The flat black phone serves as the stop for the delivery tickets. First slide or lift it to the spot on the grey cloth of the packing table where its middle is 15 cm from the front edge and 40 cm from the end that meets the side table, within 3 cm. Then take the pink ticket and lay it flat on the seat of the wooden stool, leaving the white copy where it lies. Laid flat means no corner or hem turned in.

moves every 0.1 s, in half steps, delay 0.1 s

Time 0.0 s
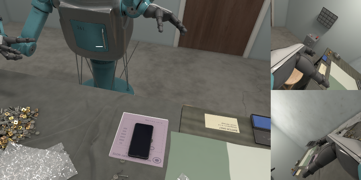C540 R400612444599497490490498401096t515488623i521606624m504606625e355660530 L540592451537537415415476452096t515512623i521394624m504394625e552543515

hold
L500502500
L500506498500500506500
L498516496499498514500
L498526494498498522500e512510501
L493536490498498532500e516512505
L489544489497496542500e522520504
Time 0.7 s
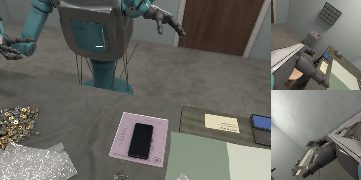C540 R400612444599497490490498401096t515488623i521606624m504606625e355660530 L540596450535540415418468452096t515512623i521394624m504394625e554545515

L483550487496492550500e528528502
L473556486494490559500e532534504
L463558483495490569500e534540504
L452556479493486577500e538546503
L440550476494482585500e538552499
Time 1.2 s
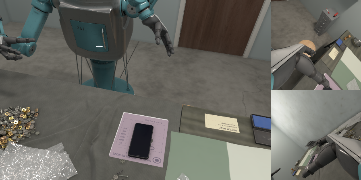C540 R400612444599497490490498401096t515488623i521606624m504606625e355660530 L533610446518549415448432449096t515512623i521394624m504394625e561552515

L428542471494478593500e538558499
L420528468495474599500e538564497
L413510462497470604500e540572495
L413490456500468612500e534576494
L416470448502466616500e529582490
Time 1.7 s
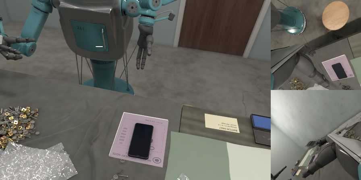C540 R400612444599497490490498401096t515488623i521606624m504606625e355660530 L512619438494549413530418451096t515512623i521394624m504394625e571568514

L426450439506462620500e523586482
L441436432511460622500e517588479
L463426426515460623500e510588477
L484424421517460625500
L508428415519460625500
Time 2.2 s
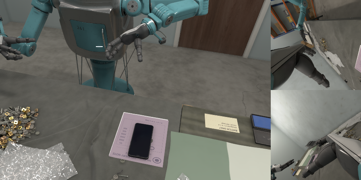C540 R400612444599497490490498401096t515488623i521606624m504606625e355660530 L495605421477539411597500475096t515512623i521394624m504394625e576589510

L530442410523462623500
L546460409526464620500
L556482412526464616500e473580460
L564506415528462612500e467568458
L563528421527462606500e461566459
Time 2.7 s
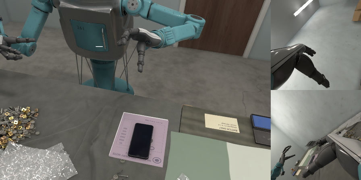C540 R400612444599497490490498401096t515488623i521606624m504606625e355660530 L503592398471529409542589515096t515512623i521394624m504394625e572611501

L557554432529464598500e457564461
L548572441528464590500e453558459
L537586451528464584500e451552461
L521592462527466574500e451544463
L510594475527466566500e449538465
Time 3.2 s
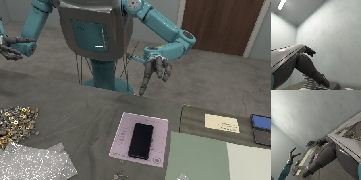C540 R400612444599497490490498401096t515488623i521606624m504606625e355660530 L518606380475529407451579537096t515512623i521394624m504394625e561627490

L501594484528468556500e452532467
L492588495525470548500e454526471
L486580501523472541500e456522473
L482570505520476533500e460516477
L481560509518478527500e465512480
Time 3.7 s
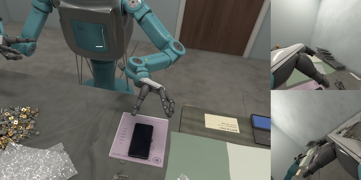C540 R400612444599497490490498401096t515488623i521606624m504606625e355660530 L518631377484539409411534530096t515512623i521394624m504394625e549635482

L483548511516482521500e471510484
L485538509513486515500e477508488
L488528507511490509500e483506491
L492516505506494506500e488502495
hold
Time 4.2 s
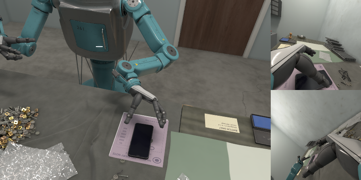C540 R400612444599497490490498401096t515488623i521606624m504606625e355660530 L514643380490549413403514519096t515512623i521394624m504394625e542638478

L500502502
hold
hold
L500500498m500501500
L500510494500498500500t500496501i500505501m500505500
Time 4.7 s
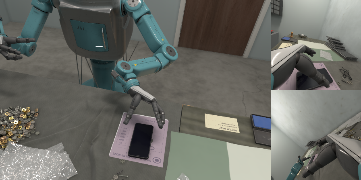C540 R400612444599497490490498401096t515488623i521606624m504606625e355660530 L513644380490550414402512518096t515512623i521394624m504394625e541638478

L497522492
L497534490i500505501m500505500
L497540490t500496501m500501500
L499540492t500492502i500504501m500501500
L498538496t500497501i500501500
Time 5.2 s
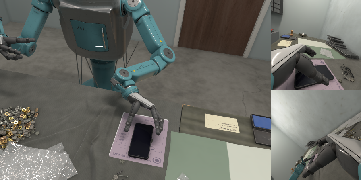C540 R400612444599497490490498401096t515488623i521606624m504606625e355660530 L513652378491550414402513517092t515507624i521400626m504399625e539640478

L498532498t500495501i500503501m500502500
L500528498t500493501i500504501m500504500e500504502
L500522500t500491501i500506501
L502516500t500504499i500498499m500502500
L500510500t500504498i500499499m500503500
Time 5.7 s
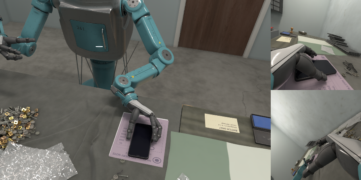C540 R400612444599497490490498401096t515488623i521606624m504606625e355660530 L513659377491549414402513517077t515497626i521407627m504403625e537642479

L500508500t500504498i500499499
hold
Lt499499500i500501500m500502500
Lt498493501i500505500m500503500
Lt497500500i500500499m500501500
L500502500500500500500m500499500
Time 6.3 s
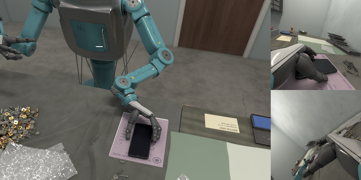C540 R400612444599497490490498401096t515488623i521606624m504606625e355660530 L513660377491549414402512517079t517500625i521406626m504406625e537643479

L500508500
L500512500t497500499i500504500m500503500
Lt497494499i500510500m500510500
Lt496489499i500513500m499512500
Lt496488500i500506500m499512500
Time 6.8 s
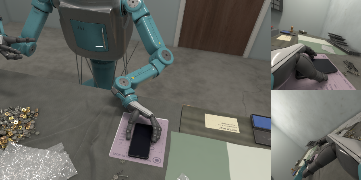C540 R400612444599497490490498401096t515488623i521606624m504606625e355660530 L513661377490549413402512517075t519499624i521410625m505407625e537643480

L498510500t497499500i500505500m499505500
Lt497497501m499501500
Lt497493500i500505500m499503500
Lt497488500i500506500m499504500
Lt497488499i500506500m499505499
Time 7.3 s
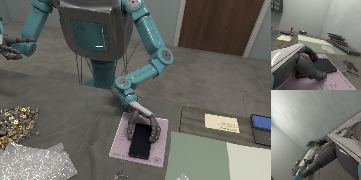C540 R400612444599497490490498401096t515488623i521606624m504606625e355660530 L513661377491549413402512518062t519492625i521420625m506410625e537643480

Lt497488499m498507499
Lt497488499i500503500
Lt497488499i500503500m498509500
hold
hold
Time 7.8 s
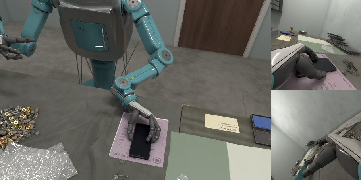C540 R400612444599497490490498401096t515488623i521606624m504606625e355660530 L512661377490549413402513518056t519489625i521427625m505409625e537643480

L502498498
L502486500
L498468502502500502500
L488452505500502500500
L471452516500504500500
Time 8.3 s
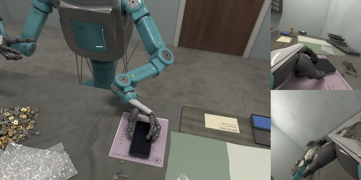C540 R400612444599497490490498401096t515488623i521606624m504606625e355660530 L512657378490550414402512518056t516489624i521428625m503408626e537643479

L452464529502506500500
L435478541502508500500e488502495
L423492545500508500500e480508495
L419496548500508500500e472514498
L419498550502508500500e468518498
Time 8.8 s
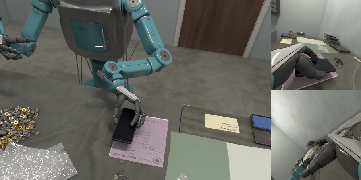C540 R400612444599497490490498401096t515488623i521606624m504606625e355660530 L496650387485551415404512524056t516489624i521428625m503408626e535643478

L417498552502510500500e464518497
L417500550502510500500e460518495
L417500550502510500500e456516495
L419498550502508500500e452514495
L421498548502508500500e450512498
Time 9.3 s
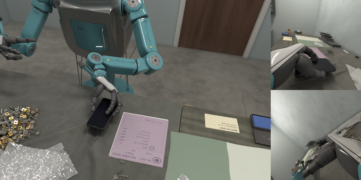C540 R400612444599497490490498401096t515488623i521606624m504606625e355660530 L474650401478552418406512532056t516489624i521428625m503408626e525648477

L423498545502510500500
L427500543502510500500e445524510
L437506541502508500500e444536524
L452520531e452538533
L465532522500504500500e466534536
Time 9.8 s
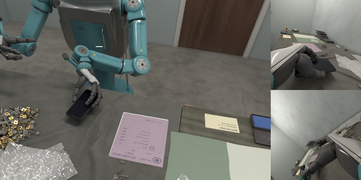C540 R400612444599497490490498401096t515488623i521606624m504606625e355660530 L455651412472554420409511539056t516489624i521428625m503408626e511653479

L481538511e480530535
L492536505
L498528502
L498518502
L500510502
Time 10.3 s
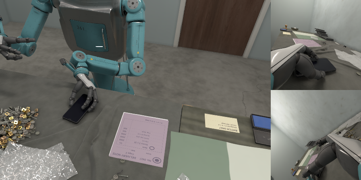C540 R400612444599497490490498401096t515488623i521606624m504606625e355660530 L451659415471553421409511541055t516488624i521428625m503408626e506660487

L500506500t499492500m501508500
Lt499498500m500503500
Lt499501500i500499500m499500500
Lt499502500i500498500m499499500
Lt499502500i500497500m499498500
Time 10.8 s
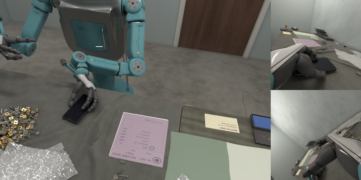C540 R400612444599497490490498401096t515488623i521606624m504606625e355660530 L451660415471553420409512541057t517489625i521428625m504407625e506660487

L500504500t499503500i500497500m499498500
Lt500506500i500493500m499494500
Lt499506500i500487500m499493500
Li500486500m499493500
Lm500496500
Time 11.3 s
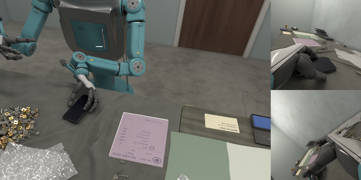C540 R400612444599497490490498401096t515488623i521606624m504606625e355660530 L451660415471553420409512541072t516495625i521417625m503400625e506660487

Lm501501500
Lt498502500m501504500
Lm501506500
Lm500506500
Lt498501499m500505500
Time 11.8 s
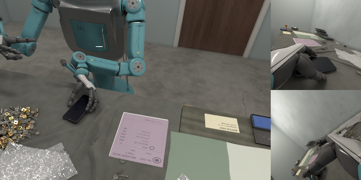C540 R400612444599497490490498401096t515488623i521606624m504606625e355660530 L451660415471553421409511541075t516496625i521410625m504402625e506660487

L500498500t498503499i500498500m500505500
L500486500m500506500
L500472498
L505456492t500501500
L515448483500498500500t501495501i500504501m500503500
L535456461502496502500t501489500i500510500m500507500e512478473
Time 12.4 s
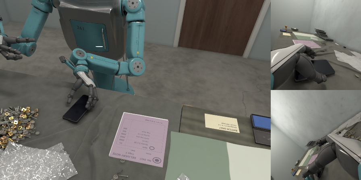C540 R400612444599497490490498401096t515488623i521606624m504606625e355660530 L451655414471554421409511541076t514499624i521408625m504409625e505659485

L552470444502494504500t501487500i500513500m500512500e526476472
L563484431502492504500t500489500i500511500m500512500e533478478
L567494427502492504500t500489500i500511500m500512500e531480484
L567498425502492504500t500490500i500510500m500511500e529480484
L569498427504494504500t500491500i500505500m500505500e527480484
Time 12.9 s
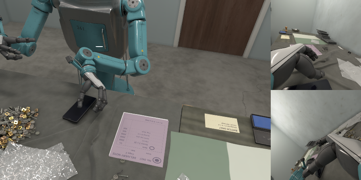C540 R400612444599497490490498401096t515488623i521606624m504606625e355660530 L465648399474555420407508536047t515485624i521423626m504423625e511653479

L569498427504494504500t500498500i500504500m500504500e523478482
L569498427502492504500t500498500e519474481
L567500425502492504500i500503500e515472479
L569500425502492504500t500494499i500505499m500503499
L565502431502494504500t499500500i500501500m500501500
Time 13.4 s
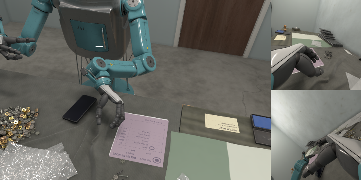C540 R400612444599497490490498401096t515488623i521606624m504606625e355660530 L484647379478556420404503529032t515477624i521431625m505430625e517647474

L562508440502494502500t500499500i500499500
L555520450502494502500
L548532463
L537538477
L527538488
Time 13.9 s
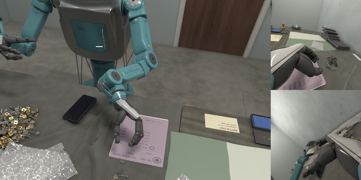C540 R400612444599497490490498401096t515488623i521606624m504606625e355660530 L499651364480557421403500525029t515475624i521431625m505431625e518642471

L518532495
L512524497
hold
L502502500
hold
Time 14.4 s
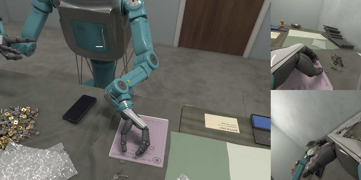C540 R400612444599497490490498401096t515488623i521606624m504606625e355660530 L504658362480557421403500525029t515475624i521431625m505431625e519643472

hold
L500502500
L500504500
L498508500
L498508500
L500506502
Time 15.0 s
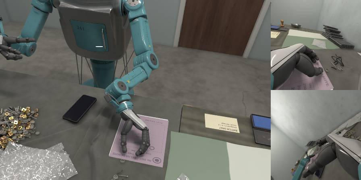C540 R400612444599497490490498401096t515488623i521606624m504606625e355660530 L504659362480557420403500525029t515475624i521431625m505431625e519643472

L503506508
L505506516m499500500
L508506524
L508506530
L511506537m499499500
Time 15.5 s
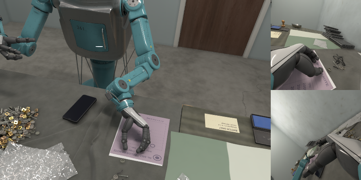C540 R400612444599497490490498401096t515488623i521606624m504606625e355660530 L505659366480557420403501525029t515475624i521431625m505431625e521645474

L511506545
L514506551
L516506555m499499500
L516506557
L516506559
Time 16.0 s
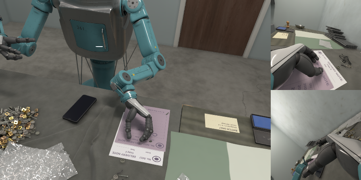C540 R400612444599497490490498401096t515488623i521606624m504606625e355660530 L508659379480557420403501525030t515475624i521431625m504431625e529650482

L514504557
L514506555m499499501
L513506549
L511506545
L511506539
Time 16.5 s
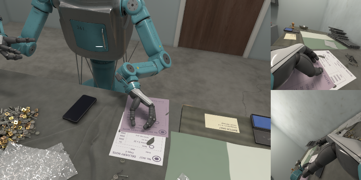C540 R400612444599497490490498401096t515488623i521606624m504606625e355660530 L512659393480557420403501525030t515475624i521431625m504430625e538654492

L508506533
L508506528m499500500
L506506524
hold
L500506506
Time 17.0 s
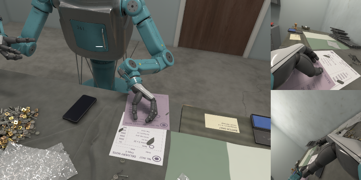C540 R400612444599497490490498401096t515488623i521606624m504606625e355660530 L513659400480557420403501525030t515475624i521431625m504430625e542655498

hold
hold
L501496508502502494500
L501488516499504486500
L504482528494508478500
L505486544494510474500m501500500e540484525
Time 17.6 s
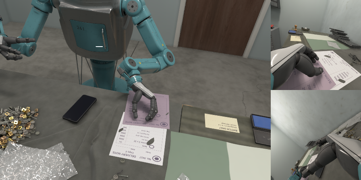C540 R400612444599497490490498401096t515488623i521606624m504606625e355660530 L514658402482558420404506526030t515475624i521431625m503430625e544655499

L508492558494512470500e551480537
L509496568492512467500e553476544
L511498571492514467500
L511498571492514467500
L509500570492512467500
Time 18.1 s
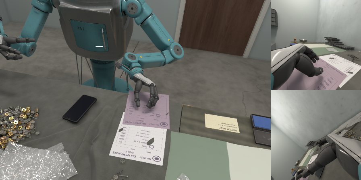C540 R400612444599497490490498401096t515488623i521606624m504606625e355660530 L516656417489556418413534535030t515475624i521431625m504430625e557649509

L509500570492512465500e547456535
L509500572493514464500
L511498571494514466500
L511500571492512467500
L511502567492512465500
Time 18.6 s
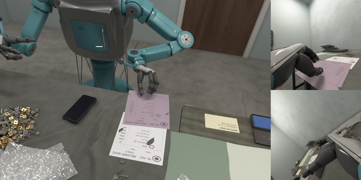C540 R400612444599497490490498401096t515488623i521606624m504606625e355660530 L519655437496553415433562542030t515475624i521431625m504430625e569637519

L510508555492512465500
L509516541492512467500
L508528522492512467500
L505534508493514464500
L504536500494514466500
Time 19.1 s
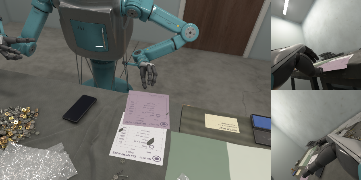C540 R400612444599497490490498401096t515488623i521606624m504606625e355660530 L521658450502546411461582542030t515475624i521431625m504430625e574627522

L504530496494512468500
L503518484494510472500
L500510474494508476500t500498500i500503500m500503500
L500504470495508480500t500496500i500505500m500505500
L500500474497506486500t500496500i500505500m500505500
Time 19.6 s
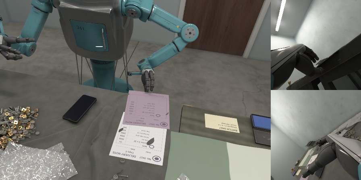C540 R400612444599497490490498401096t515488623i521606624m504606625e355660530 L522664446504540409490591540029t515475624i521431625m504431625e574628522

L501496484499504492500t500496500i500505500m500505500
L500494494t500496500i500505500m500505500
L500494500i500505500m500505500e501492492
L500494500t500497500i500505500m500505500e501492492
L500492500t500496500i500505500m500505500
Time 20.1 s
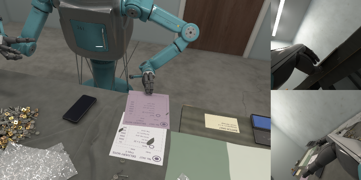C540 R400612444599497490490498401096t515488623i521606624m504606625e355660530 L522663443504539408498592539015t516469624i521439625m504439625e574626520

L500490500i500505500m500505500
L500490500t499496500i500506500m500506500
L500492500t499496500i500506500m500506500
Lt500496500i500506499m500506499
L500498500t500496500i500506498m500506499
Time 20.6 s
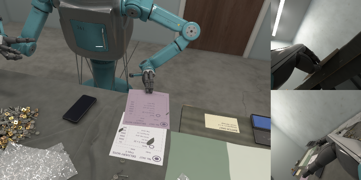C540 R400612444599497490490498401096t515488623i521606624m504606625e355660530 L522661443504539408498592539002t515464624i521447626m504447626e575624519

Lt500496500m500505500
Lt500495500
Lt500494500
Lt500493499
Lt500494499i499500500m500502499
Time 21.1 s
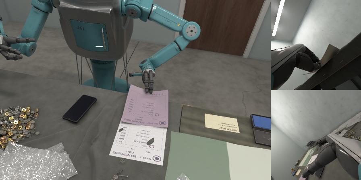C540 R400612444599497490490498401096t515488623i521606624m504606625e355660530 L522661443504539408498592539000t515462625i521450625m504452626e575624519

Lt501492497i499503499m500504498
Lt501488496i499506498m500505497
Lt502486495i499507497m501506497
Lm501505497
hold
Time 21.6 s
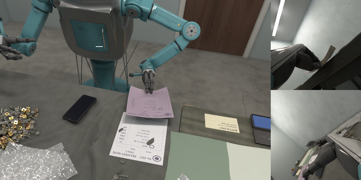C540 R400612444599497490490498401096t515488623i521606624m504606625e355660530 L522661443504539408498592539000t515460625i521451625m504452626e575624519

Li500506498
hold
hold
hold
hold
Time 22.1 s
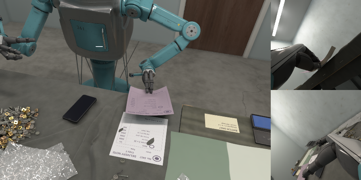C540 R400612444599497490490498401096t515488623i521606624m504606625e355660530 L522661443504539408498592539000t515460625i521451625m504452626e575624519

hold
hold
hold
hold
hold
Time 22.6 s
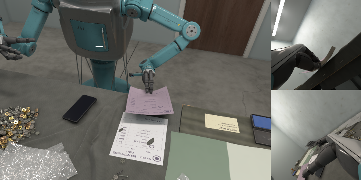C540 R400612444599497490490498401096t515488623i521606624m504606625e355660530 L522661443504539408498592539000t515460625i521451625m504452626e575624519

hold
Lt501489496i500505498
Lt501490497i500504499m500504498e500512522
Lt501491497e497524540
Li499503498e495526546
Lt501492497e493526549
Le488532555
